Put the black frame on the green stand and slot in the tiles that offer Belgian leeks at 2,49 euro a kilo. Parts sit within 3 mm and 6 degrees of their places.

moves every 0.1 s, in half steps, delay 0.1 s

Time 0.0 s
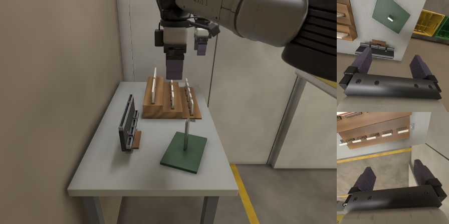C530 R532563504500600500497500600094e594529556 L499547382500600500503500400094e548512318

hold
B505500500
B519500500
B534500500
B542500500
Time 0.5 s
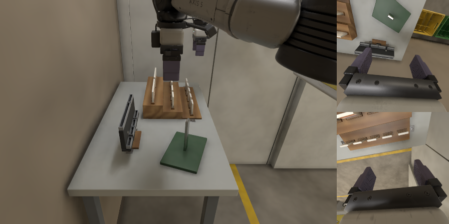C530 R526564504500600500497500600094e587529556 L492548382500600500503500400094e541512318

B541500500
B530500499
B513500499
hold
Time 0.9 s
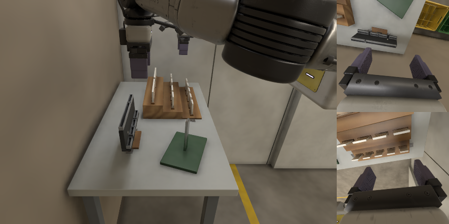C530 R511563503500600500497500600094e574529555 L477547382500600500503500400094e527512318

hold
hold
hold
hold
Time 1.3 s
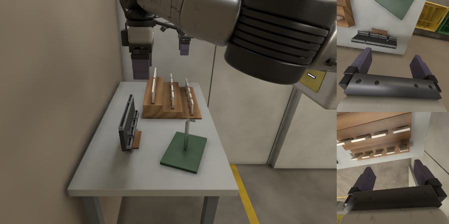C530 R512563503500600500497500600094e574529555 L478547382500600500503500400094e528512318

hold
hold
hold
L494510504500514500460
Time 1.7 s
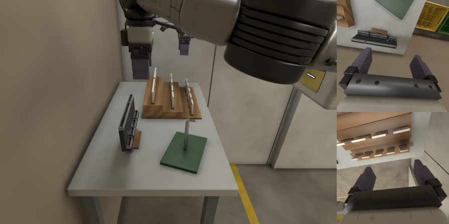C530 R512563503500600500497500600094e574529555 L478547382500600500503500400094e528512318

L489524510500532500460
L480540522500552500460
L472550529500570500460
L470558535500580500460
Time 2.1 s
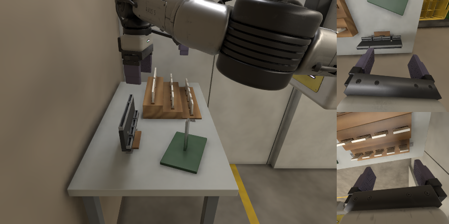C530 R512563503500600500497500600094e574529555 L474555386500600500466500406075e525517323

L470558539500584500461e485528546
L473556543500586500500e484526552
L472554545501586503500e487528551
L471556542501586503500e489530552
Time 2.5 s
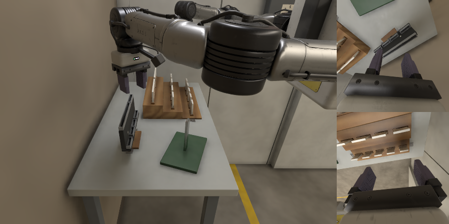C530 R512563503500600500497500600094e574529555 L468568395500600500416500445039e522524334

L472556536500582500500
L476552526500566500500
L483548519499550502500
L492536509499528502500
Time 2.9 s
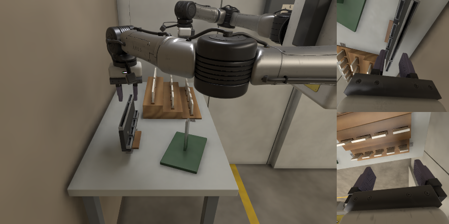C530 R512563503500600500497500600094e574529555 L462579401500600500400500494036e520531343

L497524503
L498512499
hold
L500500500
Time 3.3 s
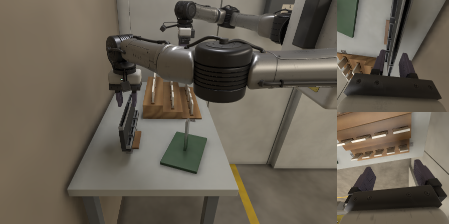C530 R512563503500600500497500600094e574529555 L462583401500600500400500497036e520533344

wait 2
L501518498
L500538496
L499552497
L500554500
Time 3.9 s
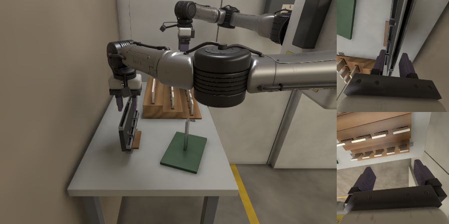C530 R512563503500600500497500600094e574529555 L462590401500600500400500497036e520537344

L502544501
L500528500e502506501
L500512500e499500502
hold
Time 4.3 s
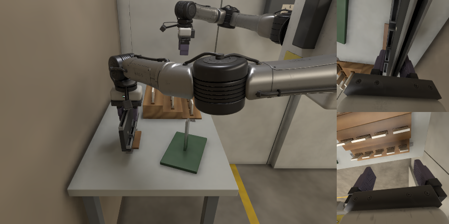C530 R512564503500600500497500600094e574529555 L462596401500600500400500497036e520540345

hold
hold
L500500500500502500464
hold
hold
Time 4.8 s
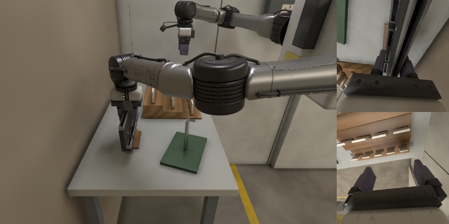C530 R512563503500600500497500600094e574529555 L462596401500600500400500498036e520540345

hold
hold
hold
L500500500
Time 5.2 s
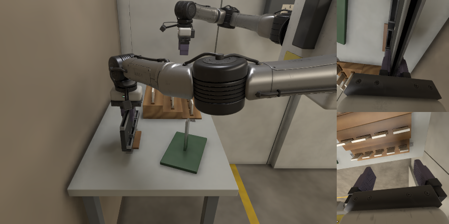C530 R512563503500600500497500600094e574529555 L462596401500600500400500498014e520540345

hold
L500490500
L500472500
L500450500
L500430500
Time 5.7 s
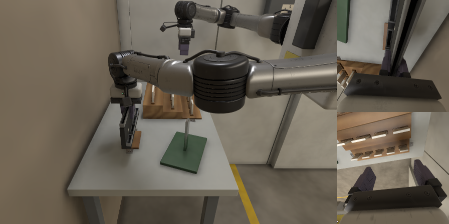C530 R512563503500600500497500600094e574529555 L462591401500600500400500498014e520537344

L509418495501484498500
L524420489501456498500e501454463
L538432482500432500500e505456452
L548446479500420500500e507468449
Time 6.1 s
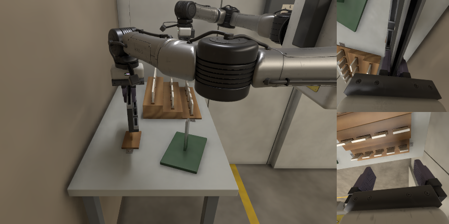C530 R512563503500600500497500600094e574529555 L467574399500600500405500469014e521528337

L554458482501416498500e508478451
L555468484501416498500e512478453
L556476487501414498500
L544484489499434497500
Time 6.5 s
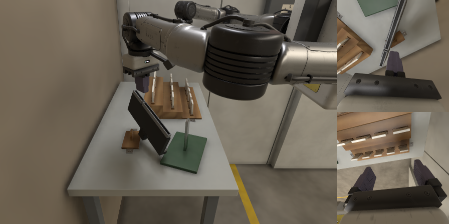C530 R512564503500600500497500600094e574530555 L479566395500600501443500418000e523523327

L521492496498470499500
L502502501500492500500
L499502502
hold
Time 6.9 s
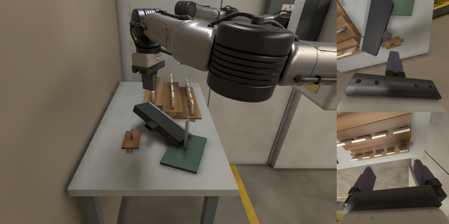C530 R512563503500600500497500600094e574530555 L481565395500600500455500411000e524523325

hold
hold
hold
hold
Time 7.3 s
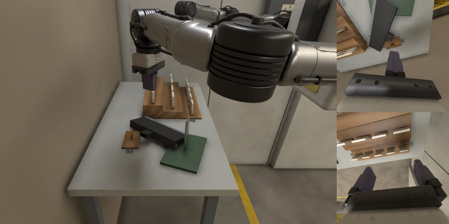C530 R512563503500600500497500600094e574530555 L481565395500600500455500411000e524523325

hold
L498512504499488502540
L497526507498474504540
L498544510499458508540
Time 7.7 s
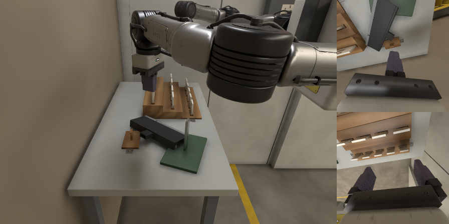C530 R512563503500600500497500600094e574530555 L481568396499600500463499407000e523524326

L496556514498442510540
L497564516497432512540
L497566518497426512538e492526523
L499566517497424512500e493522527
